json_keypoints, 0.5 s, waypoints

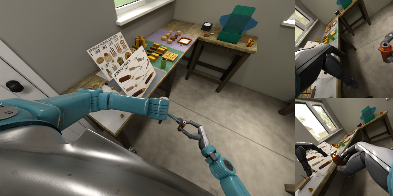R 380 -46 128, 9 98 -19, 100 -8 4, 17, tips 16 29 124, 24 61 125, 6 62 125. L 393 80 164, 0 0 -100, -99 -17 0, 96, tips 15 12 123, 23 -102 126, 6 -107 125. Base. Head 25 53. Camera 101 32 668, 55 25 -80, 42 -91 0
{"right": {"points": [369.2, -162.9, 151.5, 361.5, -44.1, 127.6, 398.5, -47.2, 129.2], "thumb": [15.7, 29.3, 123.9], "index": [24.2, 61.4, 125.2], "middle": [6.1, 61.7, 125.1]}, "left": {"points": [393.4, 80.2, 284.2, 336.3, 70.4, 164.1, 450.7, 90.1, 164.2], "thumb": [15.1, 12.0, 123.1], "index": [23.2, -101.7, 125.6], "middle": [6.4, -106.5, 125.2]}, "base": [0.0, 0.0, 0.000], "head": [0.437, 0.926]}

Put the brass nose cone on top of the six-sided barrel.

{"right": {"points": [370.0, -163.0, 151.2, 369.4, -44.8, 127.7, 392.1, -46.7, 128.6], "thumb": [18.7, 51.4, 116.9], "index": [22.2, 49.4, 121.2], "middle": [5.3, 51.6, 120.6]}, "left": {"points": [394.3, 80.0, 283.9, 337.1, 70.2, 163.9, 451.4, 89.9, 163.9], "thumb": [15.6, 11.8, 123.5], "index": [23.6, -106.1, 123.8], "middle": [6.5, -106.7, 125.2]}, "base": [-62.5, 34.5, -0.052], "head": [0.436, 0.925]}
